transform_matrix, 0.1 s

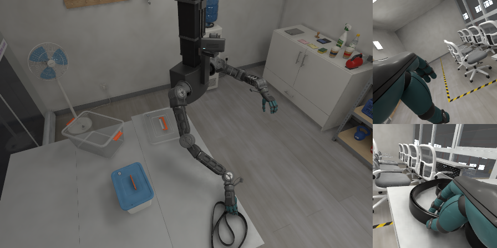R 696 -552 775, 54 -20 -82, 20 -91 35, 7, tips 15 33 125, 21 57 126, 4 52 126, -13 50 122. L 578 131 1063, 35 -37 -86, -74 45 -50, 72, tips 15 -3 124, 21 -90 126, 4 -90 125, -13 -91 122. Base. Camera 835 -1218 2159, -43 57 -70, 82 58 -3
right matrix: 0.820 0.197 0.537 0.696 0.351 -0.915 -0.200 -0.552 0.451 0.353 -0.820 0.775; gripper: 0.007; thumb: 0.015 0.033 0.125; index: 0.021 0.057 0.126; middle: 0.004 0.052 0.126; ring: -0.013 0.050 0.122
left matrix: -0.566 -0.745 0.354 0.578 -0.816 0.445 -0.369 0.131 0.117 -0.498 -0.860 1.063; gripper: 0.072; thumb: 0.015 -0.003 0.124; index: 0.021 -0.090 0.126; middle: 0.004 -0.090 0.125; ring: -0.013 -0.091 0.122
base: 0.000 0.000 0.000

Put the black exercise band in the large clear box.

right matrix: 0.820 0.197 0.537 0.696 0.350 -0.915 -0.199 -0.550 0.452 0.351 -0.820 0.772; gripper: 0.000; thumb: 0.020 0.073 0.105; index: 0.019 0.034 0.116; middle: 0.005 0.042 0.120; ring: -0.012 0.044 0.119
left matrix: -0.566 -0.744 0.354 0.578 -0.816 0.446 -0.367 0.131 0.115 -0.497 -0.860 1.063
